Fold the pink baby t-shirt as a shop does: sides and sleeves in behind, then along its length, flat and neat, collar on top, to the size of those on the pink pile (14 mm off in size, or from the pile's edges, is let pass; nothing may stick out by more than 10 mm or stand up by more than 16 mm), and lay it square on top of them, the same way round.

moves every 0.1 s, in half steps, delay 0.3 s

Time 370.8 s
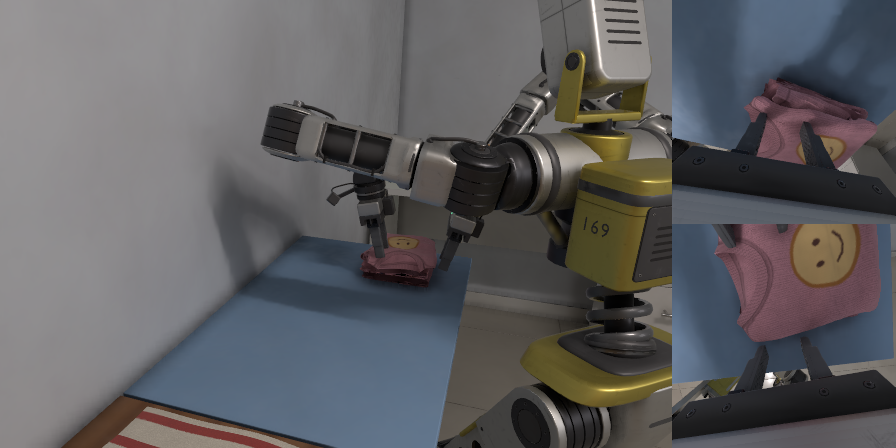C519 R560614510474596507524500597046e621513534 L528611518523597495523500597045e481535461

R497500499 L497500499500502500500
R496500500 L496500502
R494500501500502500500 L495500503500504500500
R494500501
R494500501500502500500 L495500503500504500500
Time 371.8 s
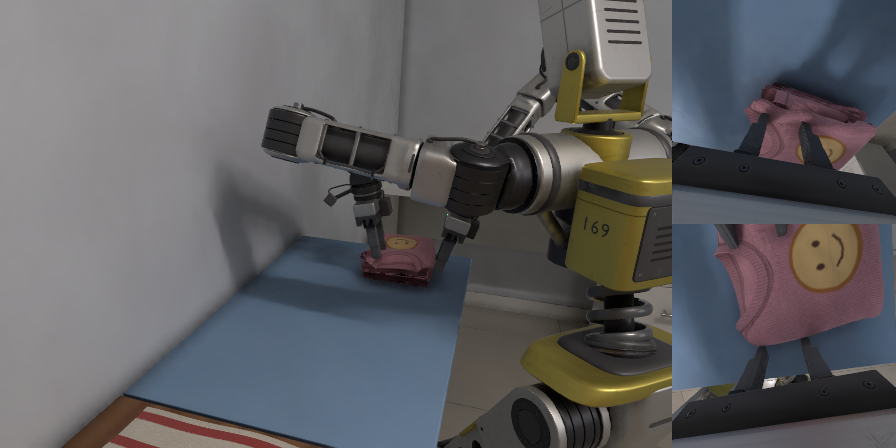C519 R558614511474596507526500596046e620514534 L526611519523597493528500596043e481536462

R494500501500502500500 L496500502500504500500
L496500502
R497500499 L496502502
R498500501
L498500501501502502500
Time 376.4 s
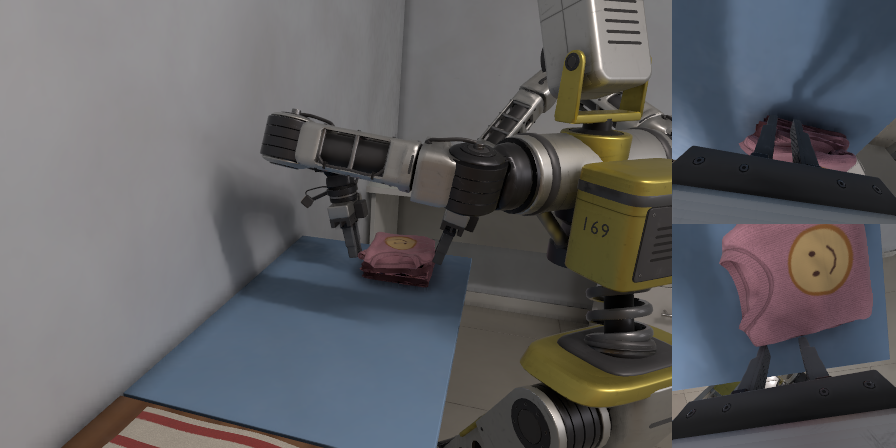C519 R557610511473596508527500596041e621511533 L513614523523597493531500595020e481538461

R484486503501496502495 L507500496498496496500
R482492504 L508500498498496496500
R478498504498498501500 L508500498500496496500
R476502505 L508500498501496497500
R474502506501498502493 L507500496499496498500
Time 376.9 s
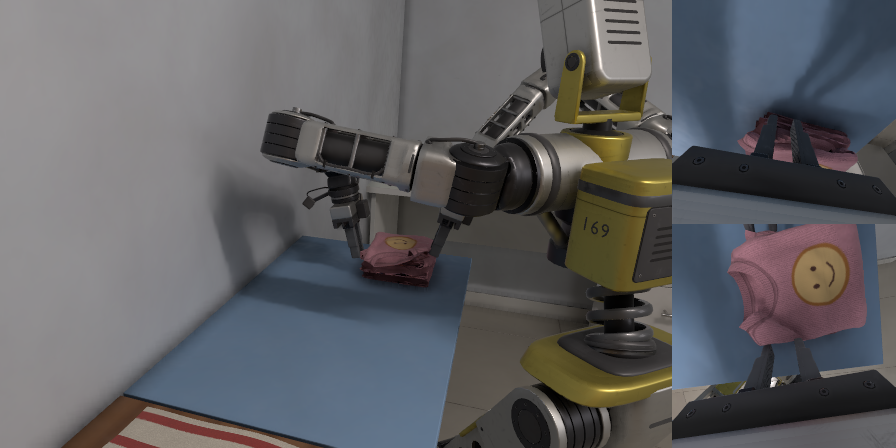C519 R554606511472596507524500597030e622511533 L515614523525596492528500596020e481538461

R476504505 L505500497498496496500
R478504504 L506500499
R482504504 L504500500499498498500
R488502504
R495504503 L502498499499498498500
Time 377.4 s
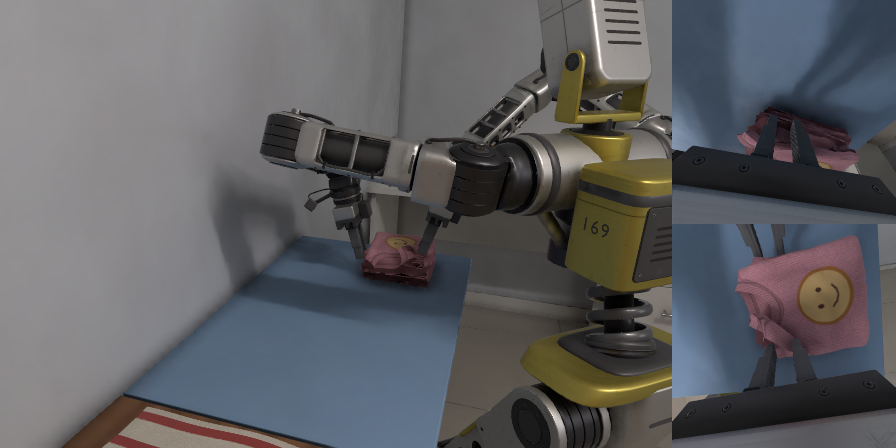C519 R548607513471596507523500597023e618514533 L517614522528596493525500597020e481539461

R496506502
R498508501 L498500501501500497500
R496510500 L498500501501500497500
R496512500 L498498501498500496500
R496512502 L498498501498500496500
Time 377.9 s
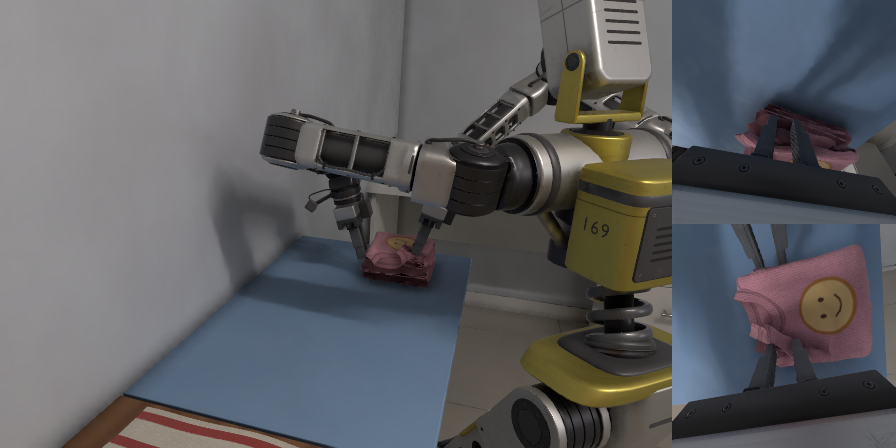C519 R546608514471596507523500597023e617516533 L517614522529595493523500597020e481539461

R498510501
R497508499 L499500498499500498500
R497504499
R498502501500502500500
R496502502 L496500502
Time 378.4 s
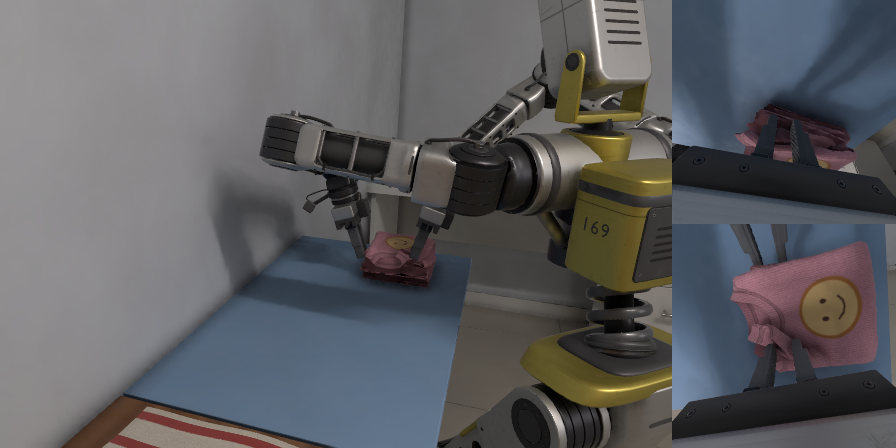C519 R545610514471596507523500597023e615518533 L517614522532594492524500597020e481539461

R496502500500502500500 L495500503501502502500
R494502501498502501500 L495500503
R494502501498504501500 L494498501501502502500
R494502501 L494498501501502502500
R493502499500502500500 L492498502501502502500
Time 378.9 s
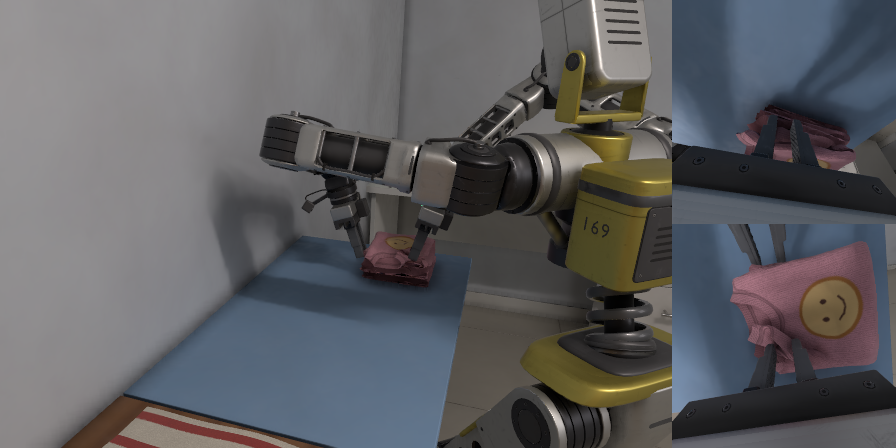C519 R544611514472596508525500597023e615518533 L516614522532595492524500597020e481539461

R493502499500504500500 L493498504501502502500
R494502501 L493498504501502502500
R494502501 L495500503501502502500
R494502501500502500500 L496500502501502502500
L498500501
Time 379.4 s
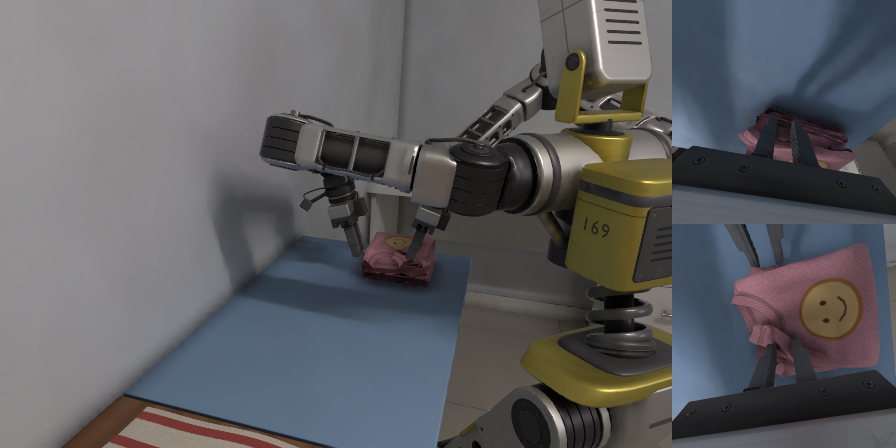C519 R543611514472596508528500596023e614518532 L515613523530595492526500597020e481539461

R496500500 L497498499
R497500499499500503500 L498496501499500503500
R497496499 L496492502
R500492500 L497488504501500502500
R500488500501500502500 L497484504502500504500
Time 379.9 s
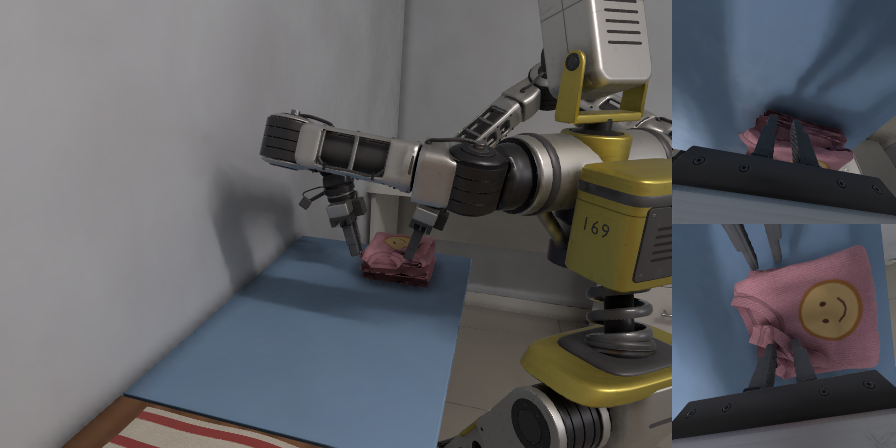C519 R542611514472596509529500596023e613518532 L514613523529595492527500596020e481539461

R501488502 L499482503
R499486503501500502500 L499480503502500504500
R499488503 L497484504
R500492500 L497490504
L499496503498500501500
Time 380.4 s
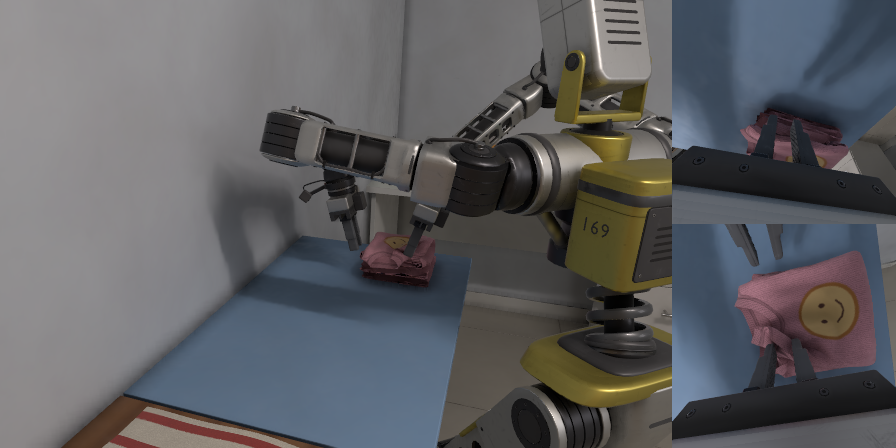C519 R542608514471595509529500596023e615517532 L513609524526596493527500596020e481537460

hold
hold
hold
hold
R500498500 L502500499
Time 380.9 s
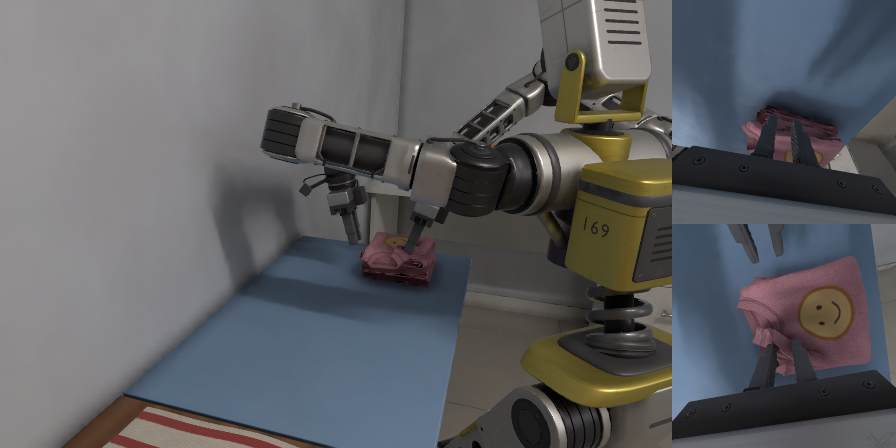C519 R542607514470595509529500596023e615516532 L513607524525597493527500596020e481536461

R500496500 L502498499
R500494500501500502500 L500498500
R502492499 L498498501
R502492499 L500498500
R502490499 L500496500
R502490499 L500496500
R503490501 L500496500
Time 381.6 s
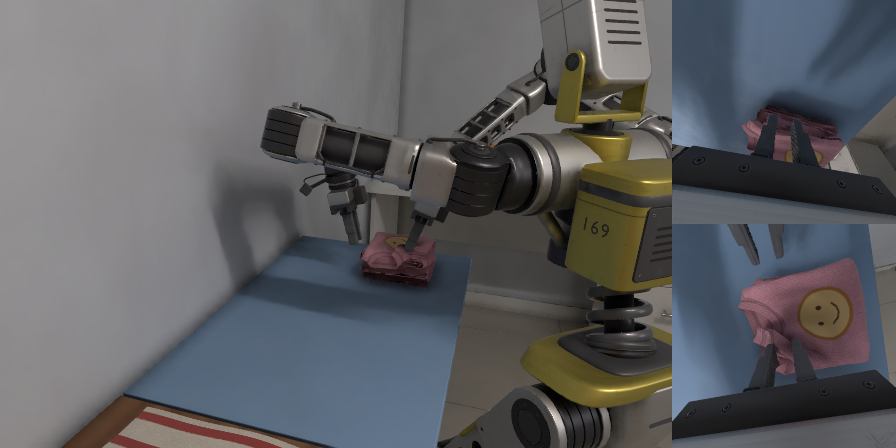C519 R542605514470595510529500596023e616515532 L513607524525597493527500596020e481536461

R503490501501498502500 L500494500
R504490498507492501500 L500494500
R505490497513486498503 L500494500501500497500
R508490494519480497500e493474477 L500494500
R510488493521476498500 L500494500500500500503e501490497
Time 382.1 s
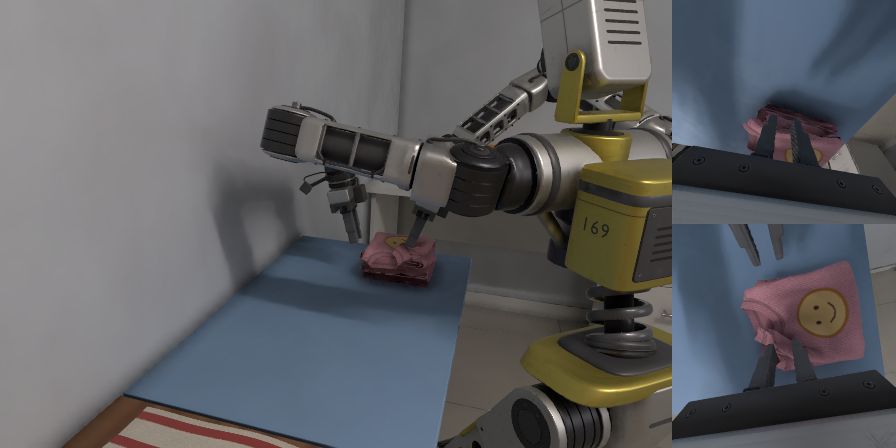C519 R543603514469594510528499596023e617513532 L513605524525597493527500596020e481535461

R513490489523474497500 L504492498
R513490489523474497500 L507490496
R513492487524472495500 L508490494
R512492488524472495500 L510490493
R510496488523474497500 L513492494501498502500
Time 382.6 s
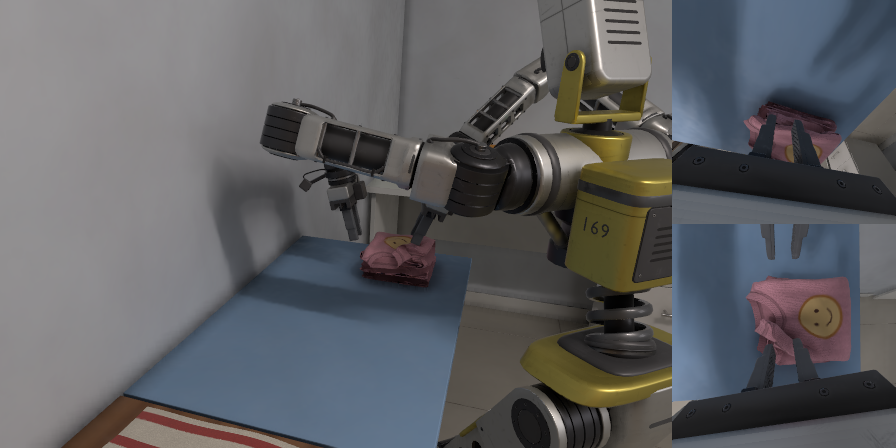C519 R545600512468592521508481598026e615506526 L513603524525596493527500596023e481534460

R508498489523474497500 L513496494501498502504
R509502491523474497500e491494487 L513498496
R506502490521474498500e493508499 L513500496500500500506
R506504490521476497500e493516508 L516500497500498500500
R505504491521476497500e489520510 L515500495
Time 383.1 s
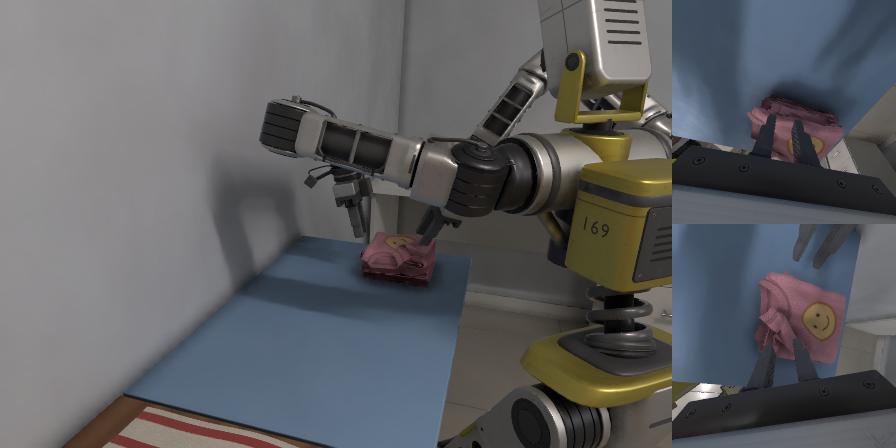C519 R548598509464588532483460590026e613502519 L516602522525597493526500596027e481533459

R505506491521478497500e490522512 L515500495501498502500
R503508492520478499500e490524512 L515502495
R505510491517480498500e488526512 L515502495
R503508492517480498503e489526514 L517502494500500500503
R501508493517482498500e491528513 L516504497498498501500
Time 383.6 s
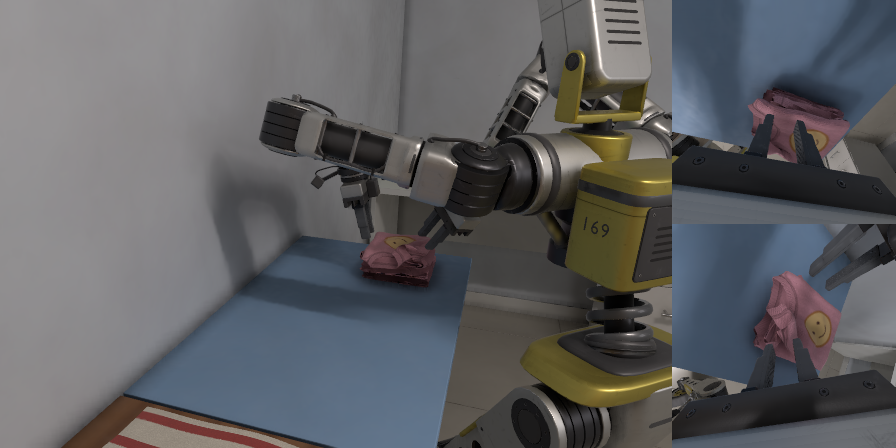C519 R549600507459582540464445575026e611507522 L520602521524597494525500597029e481533459

R501508493514484497500e493530512 L516504497
R502508495513486498500e494522510 L513502496
R500508496511488499500e492520506 L512502496
R500508496511490499500e492518506 L510502497
R501506497508492498500e495518507 L508504498501498502500
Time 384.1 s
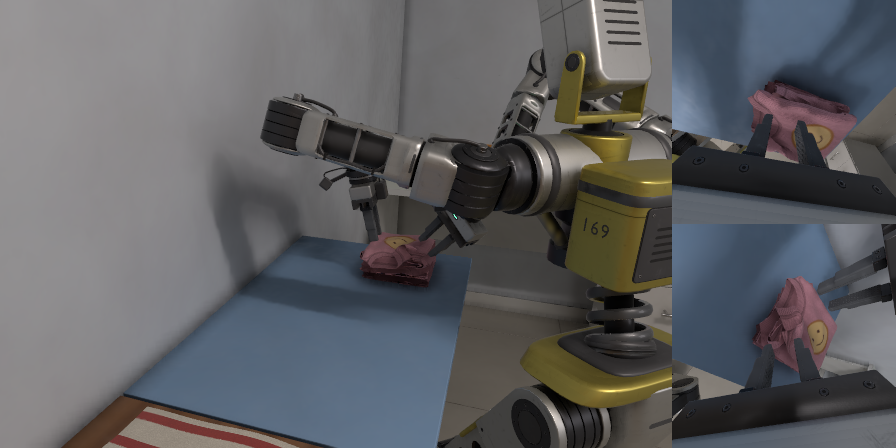C519 R550602505453576544451436559029e608514525 L525602520523597494524501597032e482532460

R501504497504494500500 L505502497
R499502498502496499500e503512510 L504500498500500500500
R500502500e502512508 L502500499
Re502504504
hold
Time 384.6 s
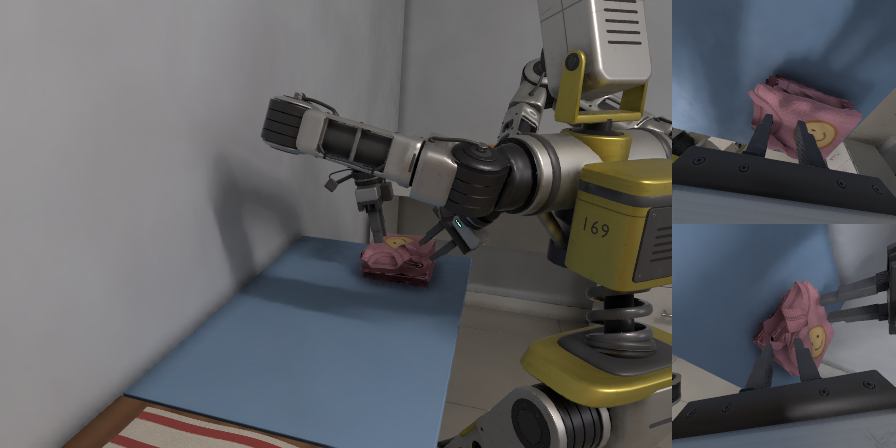C519 R550603504450573546446432550029e607518527 L527603519523597494523500597032e482532460

hold
R497500499501500502500e498512505
R496500500e499518507
R491502500504502504500e494522505
R489504501505504506500e487528500
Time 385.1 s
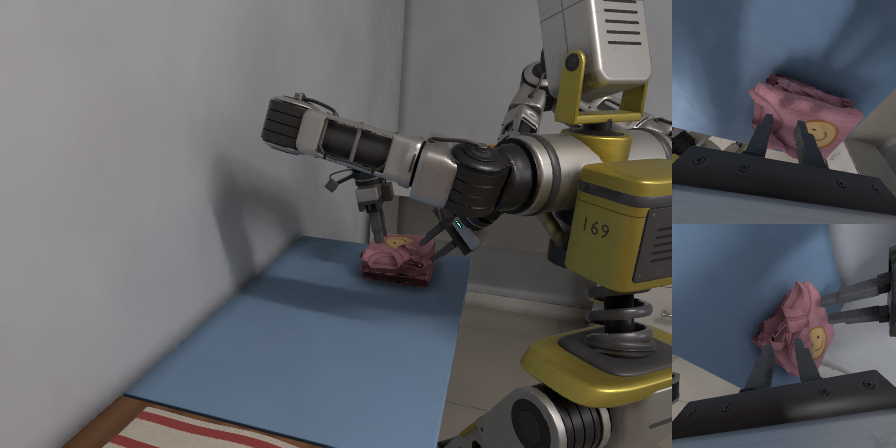C519 R550603504449573546446432549029e607519528 L527603519523597494523500597032e482532460

R487506500507504505500e484528499
R483508502508504507500e483530497
R481508503509504509500e481534494
R482508504510504511500e484530495
R482508504511504513500e483530493
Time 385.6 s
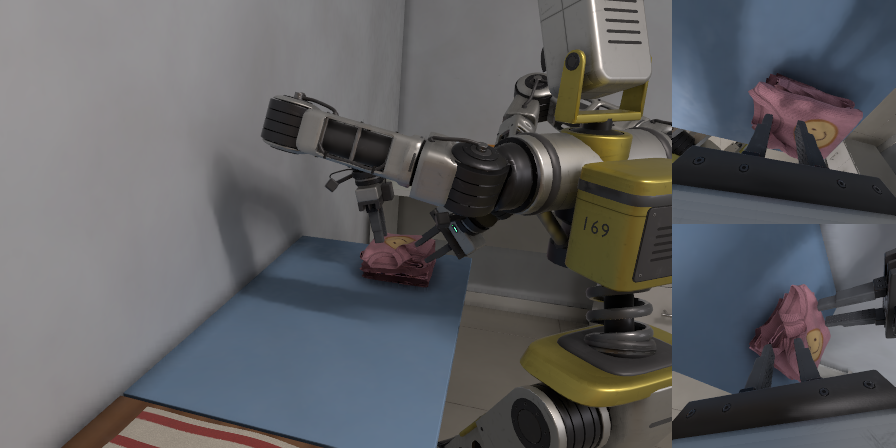C519 R547605504447568551451427547029e604526528 L527603519523597494523500597032e482532460

R482508504511506513500e482532491
R482506504510506511500e481532489
R482506504509504509497e488530495
R486508507507502505500e492528497
R487508509504502503500e500526504
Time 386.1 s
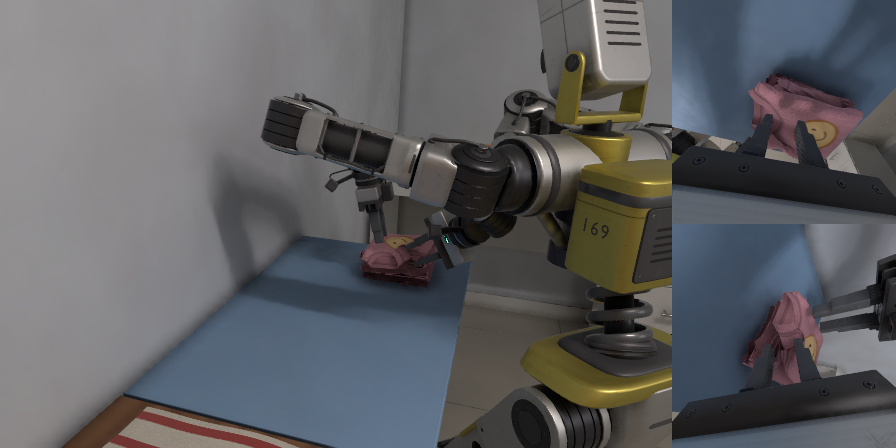C519 R542607505444557559461418542029e600535526 L527603519523597494523500597032e482532460

R490506512504504503500e499520503
R492508511504504503500e503526505
R492504511504502503500e503516505
R495504512502502504500e501508502
R495504512
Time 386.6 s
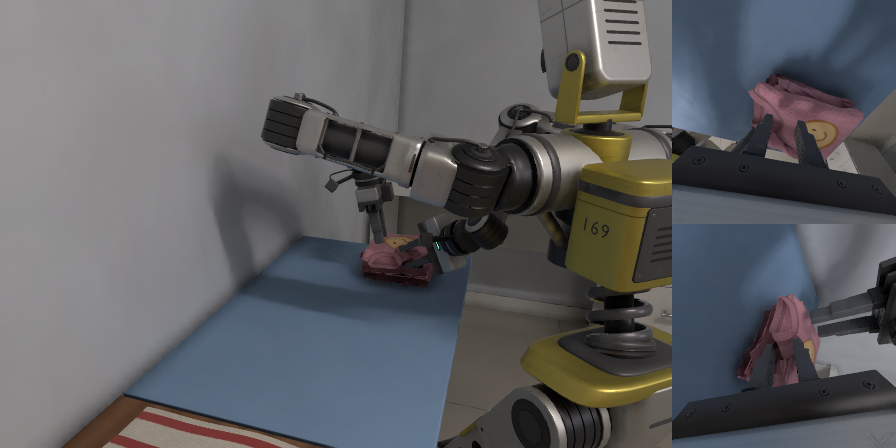C519 R538609508443552564465415539026e599542527 L527603519523597494523500597032e482532460

R495506507503502501500
R498504505
R500504504501500502496
hold
R501504502500500500496
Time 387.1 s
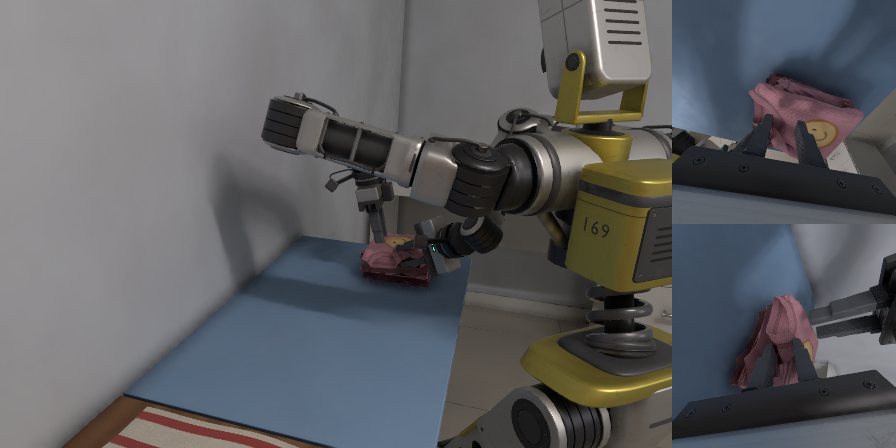C519 R537609510444550566467413538025e599543526 L527603519523597494523500597032e482532460

R502504499
R501504497500500500496e502514504
R501504497e506516508
R502504499500500500497
hold
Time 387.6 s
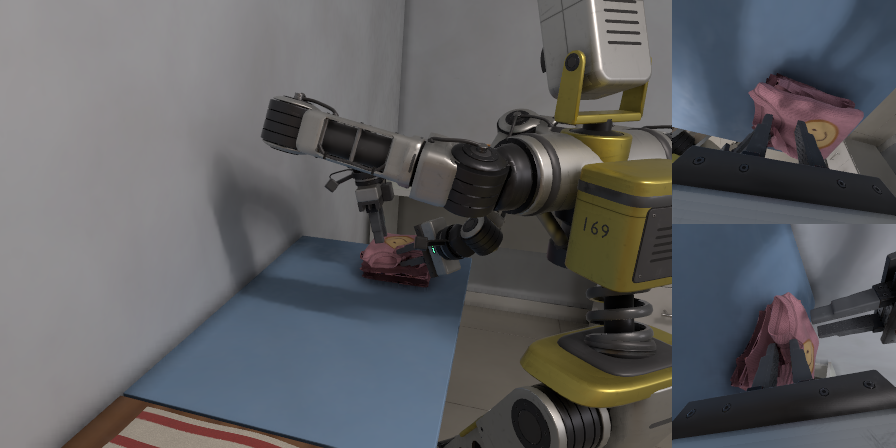C519 R537610510443550566468413537013e599544527 L527603519523597494523500597032e482531460

R502502499500500500497
R503504496
R501504497500500500497
R501502497
R502502499500500500503
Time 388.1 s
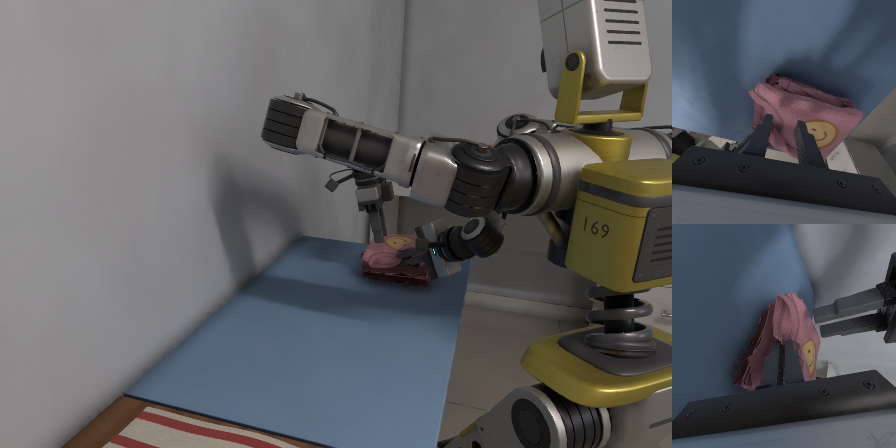C519 R538611510443549566468413537005e599546527 L527603519523597494523500597032e482532460

hold
hold
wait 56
R500500500499500498504
R498498501499500498509 L500498500
R499496503 L500496500
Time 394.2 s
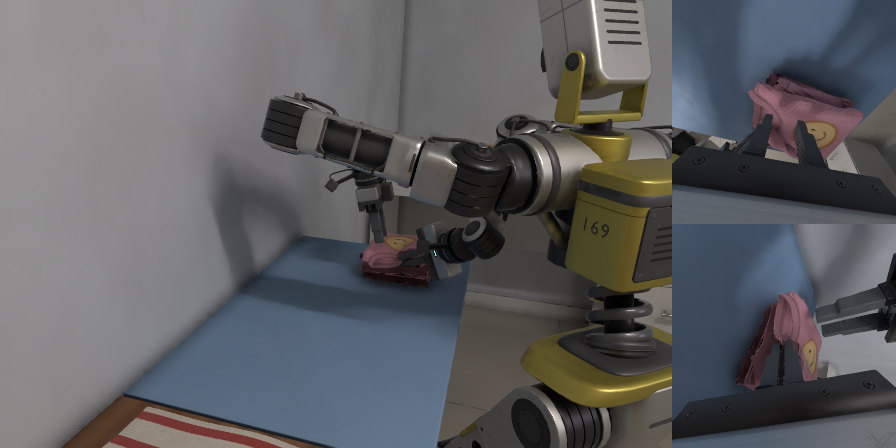C519 R538611509443549566468413537004e599546527 L527603519523597494523500597032e482532460

R499498503500500500504 L500496500
L500496500
R498500501
L500498500
R500498500497500499500 L502496499501498502503
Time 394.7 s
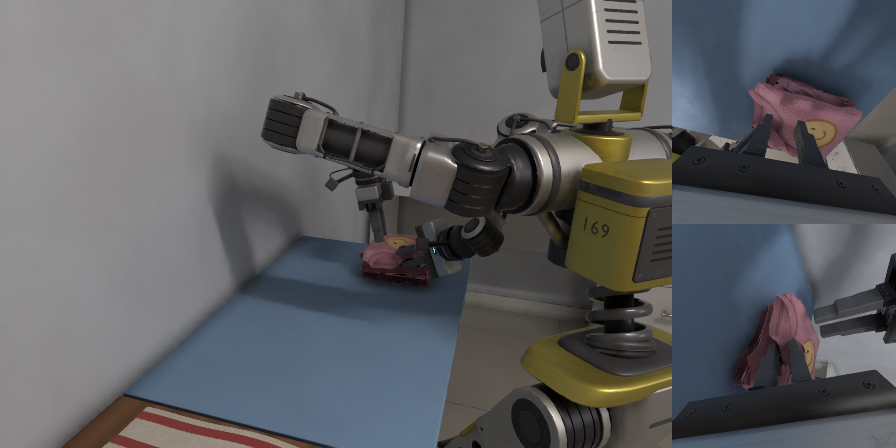C519 R538610510443549566468413537015e599545527 L527602519523597494523500597032e482532460

R504498498 L504494496501496502500
R504498496497498499503 L506492495501496502500
R505496493499498498500 L507490492502494504500
R506494490498498496500 L509488491500494504500
R509492487496498497500 L513490489500492504500
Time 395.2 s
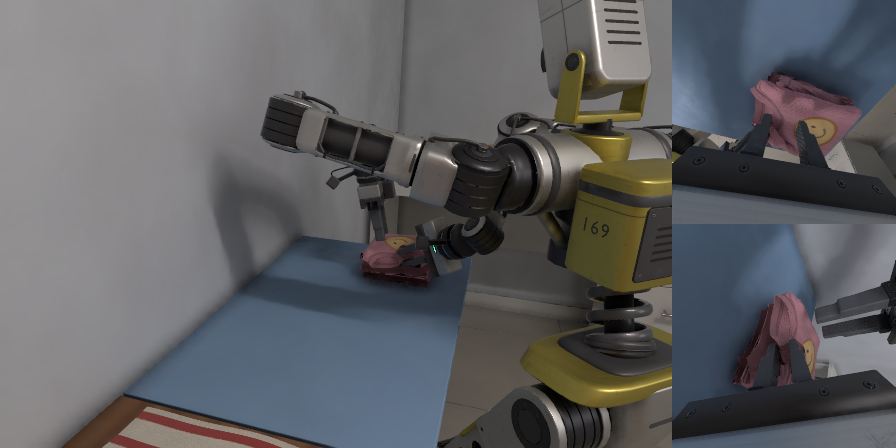C519 R538610509443551565467414538018e600545528 L528601518522597495521500598035e482531459

R513490487496500497500 L513494489500492504500
R515490486496498496500 L514496488501492506500
R515488481492496493500 L513498487501492506500
R517488480491496491500 L515500486501490506500
R520488477490496489500 L515502486501490506500
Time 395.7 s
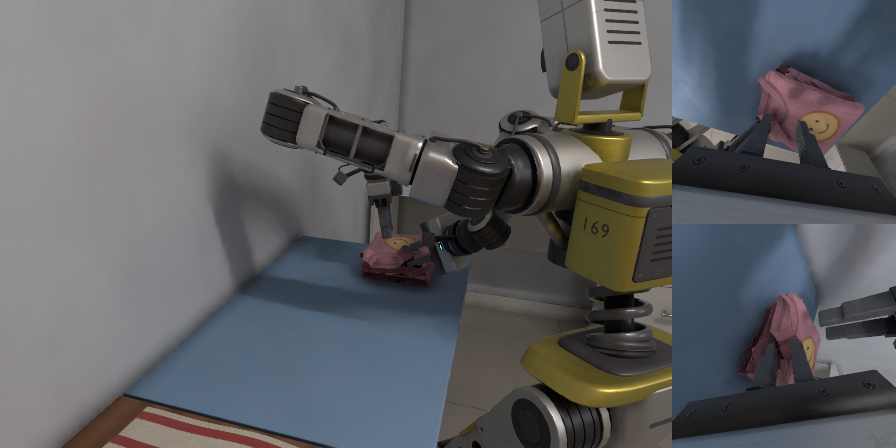C519 R541608506444554562464416540019e600543528 L531599516518598497514500599035e482529459

R520488477488498488500 L516502488501492506500
R520488477488498490500 L514504488500494504500
R519488480491496491500 L513504489500494504500
R516490483494496492500 L509504491500496504500
R512492488496498496500 L506504495499496503500
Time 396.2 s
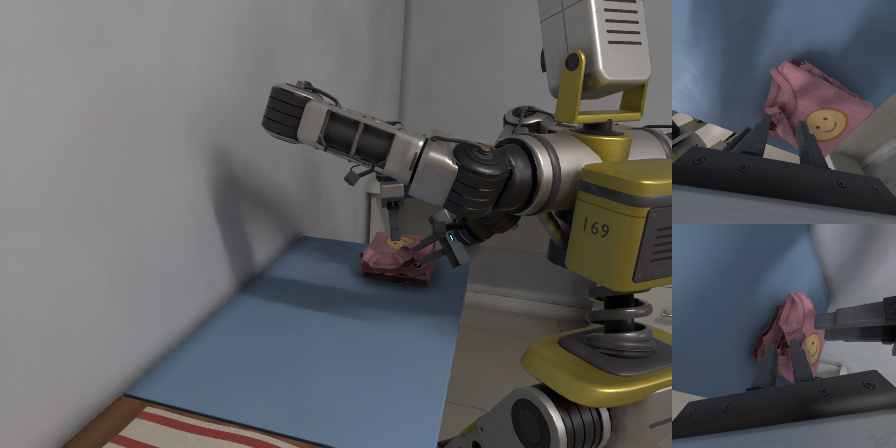C519 R546604500447565555455424547019e603541531 L535599512512599499507500600035e483527459

R507496492496500497500 L504504496
L503502496
R501500497 L501500497501500502500
L500500500
Le503492501
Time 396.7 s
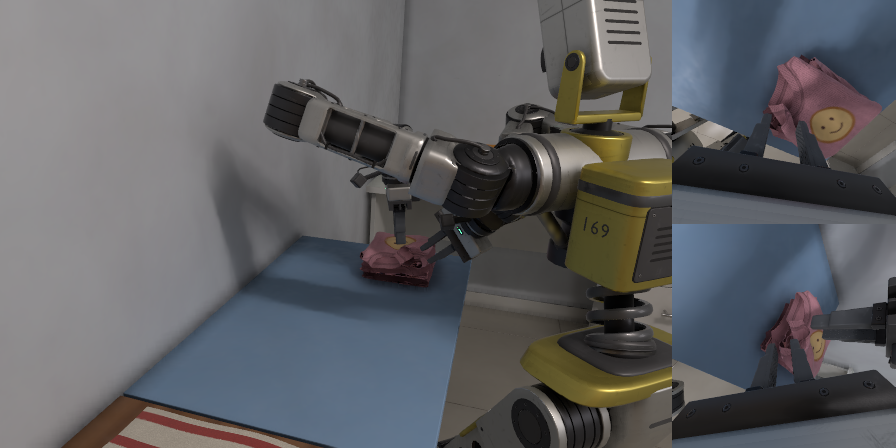C519 R549603497449570551451428549019e604540531 L536600510510599499504500600035e483526460

hold
hold
L500500500501500497500
R501498502 L497498499503502496500
R504498503 L496498500504502496500
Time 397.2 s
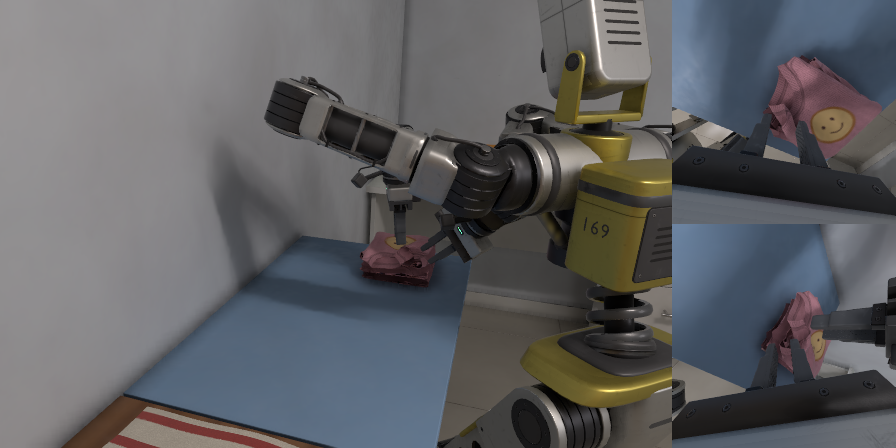C519 R549603497449570551451428549019e604540531 L536600510510600500504500600035e484525460

R507498505497502499503 L496496500504502496497
R510496506 L496498500504502496500
R510496506497502499500 L494498501504502496500
R511494508498504501500 L495498498504500496500
R513494509496504502500 L497498499503500496500
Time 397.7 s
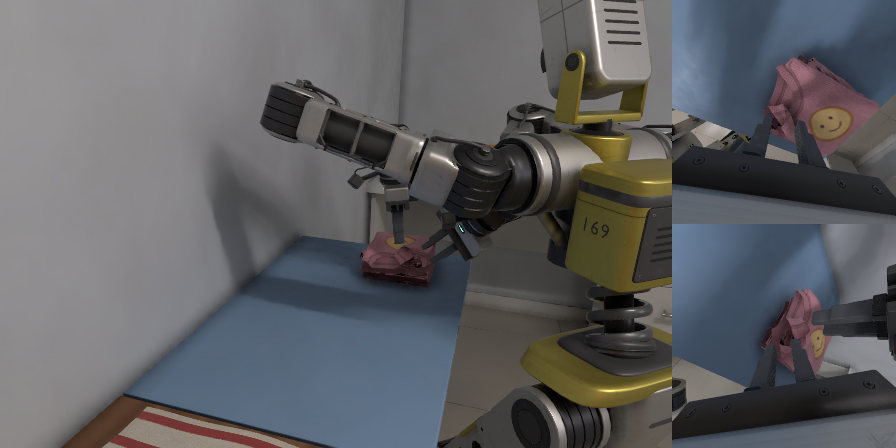C519 R550602498450570550451429551022e605540533 L535599510513599503505496600032e482527456

R516494510496502500500 L498498501503502496500
R518494514496504500500 L501500502504502498497
R518494514496504500500 L502502499504502498500
R519492515496504500500 L504502498505502497500
R520494519496504500500 L504502500509502496500
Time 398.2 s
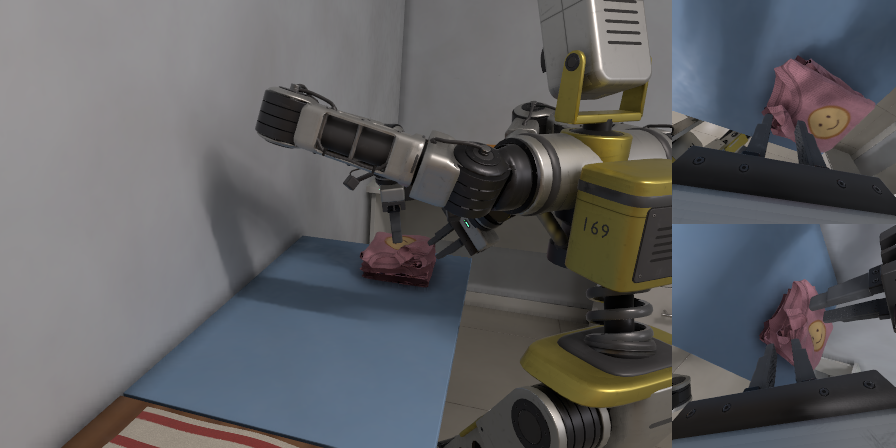C519 R554600500451572550453430554022e609539536 L535599511517598506506493600030e481528453

R521494521496504500503 L504502500511504495497
R521496521494506501500 L507502501512504492500
R520496523491508500500 L507504501512504492497
R524496526488510499500 L507506501513504494500
R526496530487512500500 L505508502514506493497
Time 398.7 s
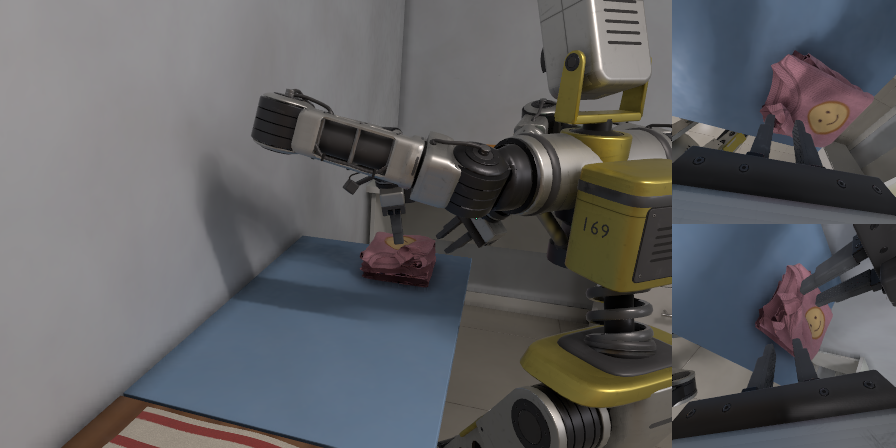C519 R560599505453574548456433559025e617538541 L536599510521597513508485598026e479531449

R528498533487512500500 L505508502515506490500
R528498535487512500503 L506510504515506490500
R527496536485512501500 L506510504514504493500
R524496535485512501500 L506510504512502496500
R520498532487512500500 L504510504510502497500
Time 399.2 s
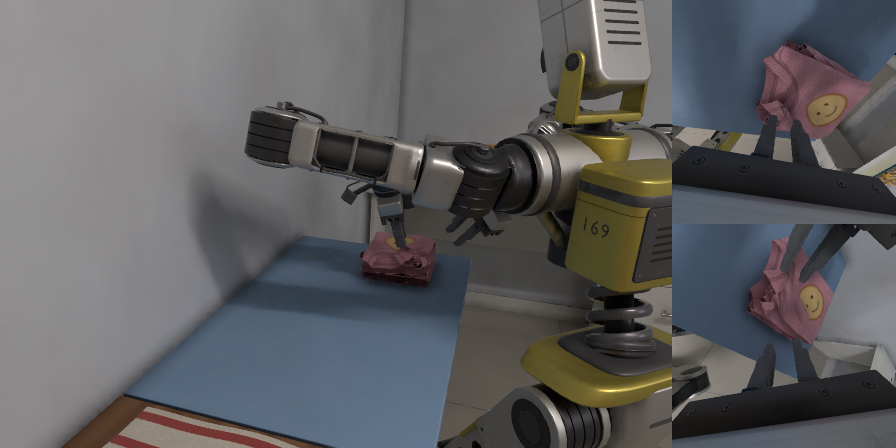C519 R566598513458579544462441571028e631539547 L537601511530592524511471595020e477535443

R517500530485514501503 L504512504508502498497
R511500526480518501500 L504512504508500498497
R506500521476522501500 L504512504508500498500
R501500520473524500500 L504512504506500499500
R497500521471524501500e529506504 L503512505507500501500
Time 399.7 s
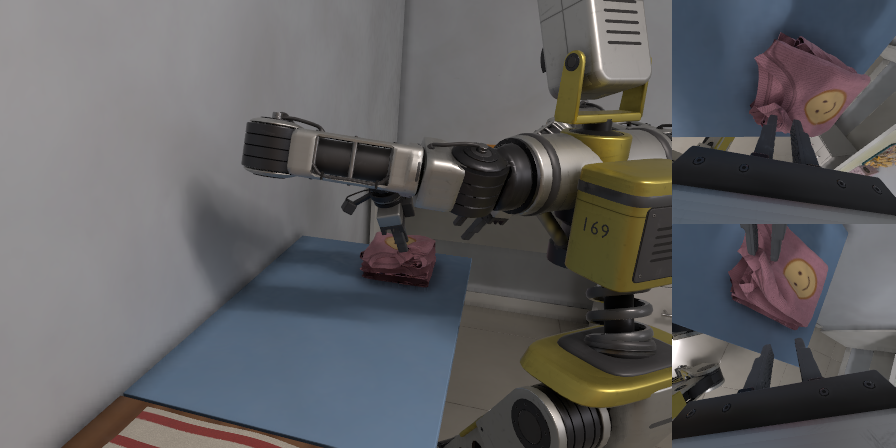C519 R572597521462585536473452584031e645541550 L539604512532589532512462592017e477538440

R493502521471524501500 L502512504
R491502518472524503503 L502510504504500500500
R488502517474524502500
R486500518476522501500 L501502502502500499496
R486502516478520500500 L500502500
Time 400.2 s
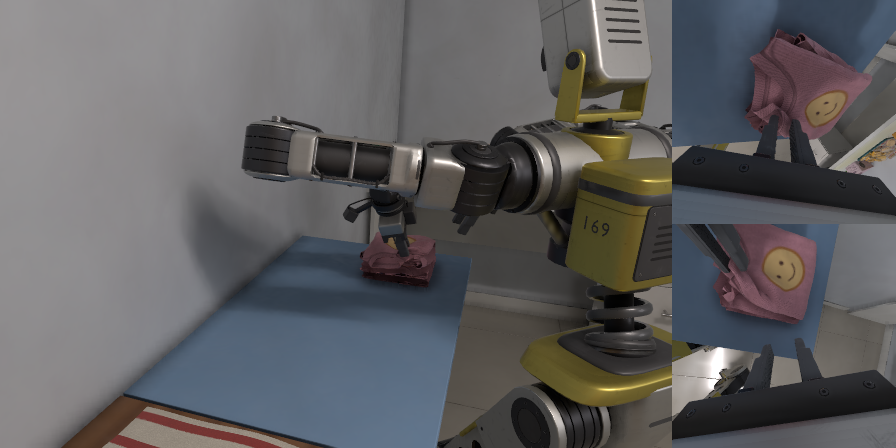C519 R571598527467592521493476597031e651544551 L540607513533587537512457590017e476539441

R485502514479518502500 L499502498500500500494
R484502512480516501500 L498502496
R483502511482516500500 L500502496500500500497
R484502508485514501500
R486502507487512502500 L501502497500500500503
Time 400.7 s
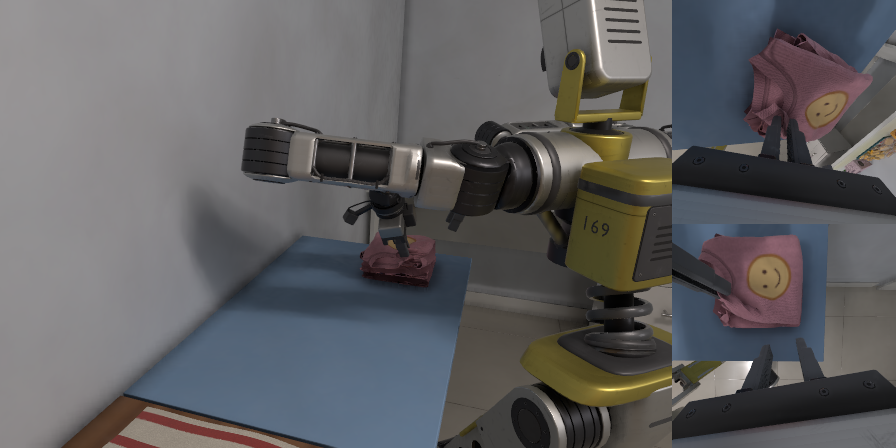C519 R567598531469595507512496599034e652547551 L540608513533587538512457589010e476540440

R487502506489510501500
R489502505491508500500 L498502496500500500497
R493500504494504501500
R496500502496502500500
L502500499
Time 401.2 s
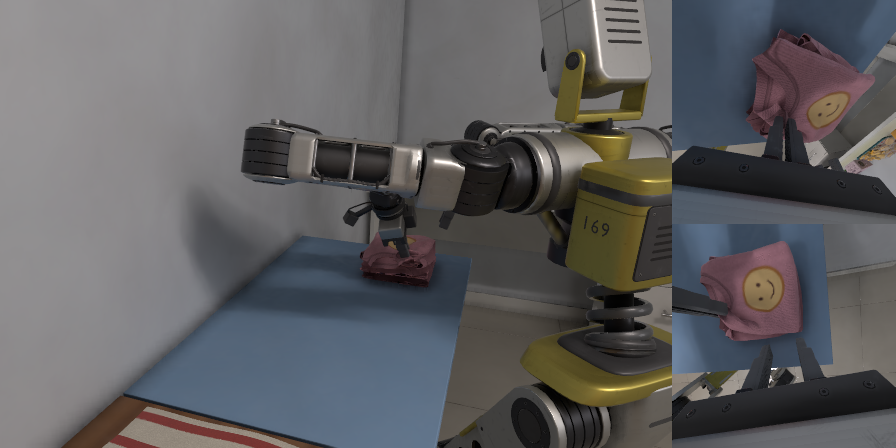C519 R563599533469595499522508597034e650549551 L540608512533587538512456589006e476540439

hold
hold
hold
hold
hold
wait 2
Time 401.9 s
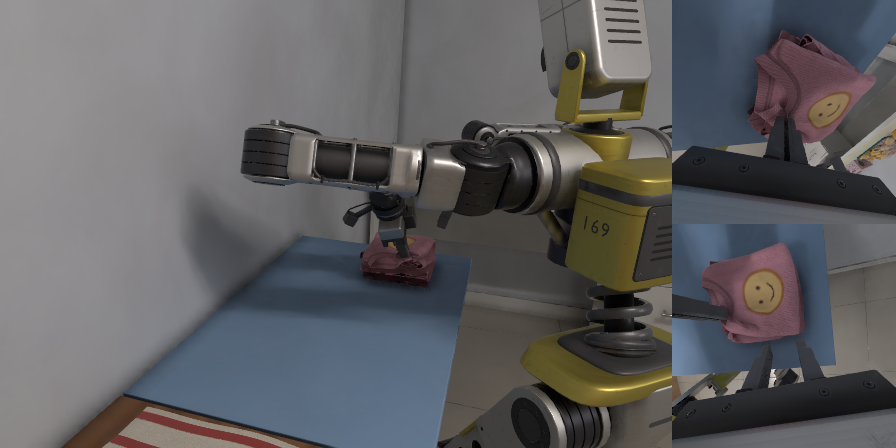C519 R563599533469595497523510597034e650550551 L540608512533587538512457589003e476540439

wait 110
L500498500
L502496499497498499500
L504494498497496499500
L504494498498496501500
L504492498498494501500
L505492497497492499500
L504492496496492500500
L506492495496492500500
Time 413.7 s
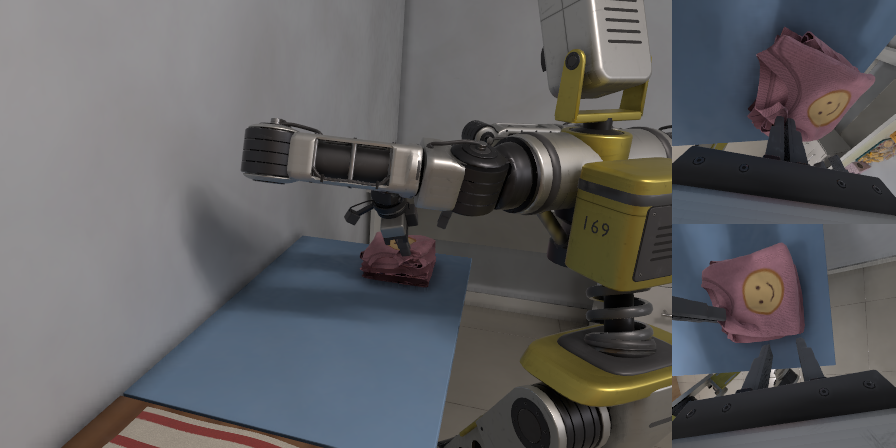C519 R563599533469595497523510597034e650550551 L540607512531587537509458590003e476540440

L506492495496492500500
L509494496496492500500
L508498494496490500500
L510500493495490503500
L511500490492490502500e506486521
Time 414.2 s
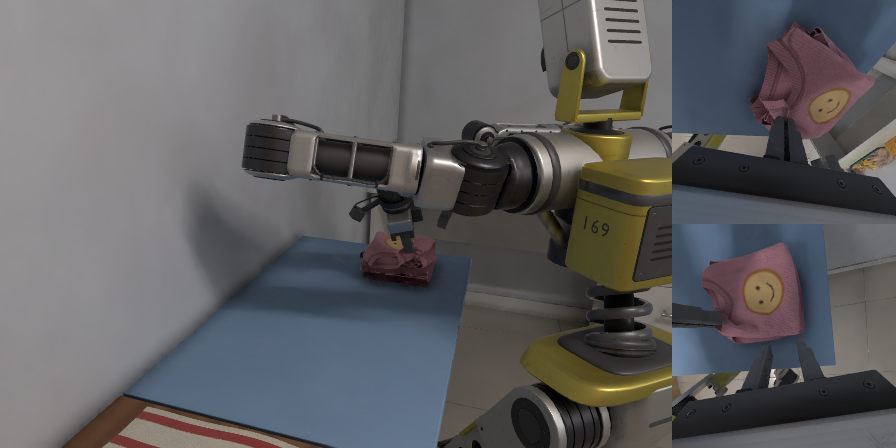C519 R563599533469595497523510597034e650550551 L542605510529589536502462592003e477538441

L511502490492490502500
L511504490494488501500
L513504489495488503500
L511506490493490504500
L509506491492490502500
